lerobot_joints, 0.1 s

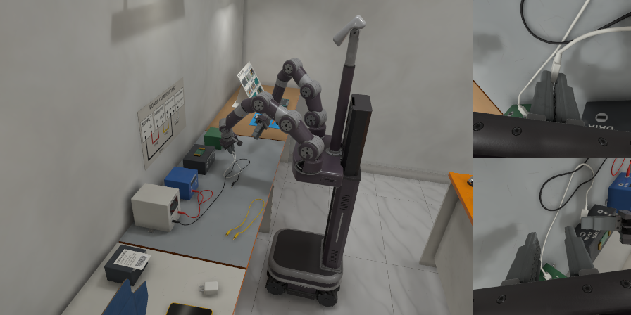R joints 25 19 20 126 79 48 -83, 397 -168 922, 35 64 -68, 12 70 71, 34. L joints -15 46 7 83 37 45 -49, 511 -31 878, -4 -44 -90, 59 71 -37, 7. Torso joints 653. Base. Camera 48 1699 1869, 21 -84 -50, -97 -25 2
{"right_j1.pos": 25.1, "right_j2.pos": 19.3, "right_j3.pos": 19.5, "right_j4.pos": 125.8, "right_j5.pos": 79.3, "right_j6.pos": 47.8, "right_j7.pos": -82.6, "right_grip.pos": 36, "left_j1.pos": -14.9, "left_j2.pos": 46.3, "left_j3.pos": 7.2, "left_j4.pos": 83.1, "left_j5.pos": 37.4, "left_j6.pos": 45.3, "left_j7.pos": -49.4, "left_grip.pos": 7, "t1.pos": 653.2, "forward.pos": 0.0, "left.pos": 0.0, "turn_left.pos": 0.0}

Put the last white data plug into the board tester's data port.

{"right_j1.pos": 19.1, "right_j2.pos": 17.8, "right_j3.pos": 22.4, "right_j4.pos": 126.9, "right_j5.pos": 87.3, "right_j6.pos": 46.0, "right_j7.pos": -85.8, "right_grip.pos": 36, "left_j1.pos": -12.3, "left_j2.pos": 41.3, "left_j3.pos": 12.0, "left_j4.pos": 90.7, "left_j5.pos": 53.3, "left_j6.pos": 43.5, "left_j7.pos": -56.2, "left_grip.pos": 0, "t1.pos": 653.2, "forward.pos": -0.1, "left.pos": -0.1, "turn_left.pos": 0.0}
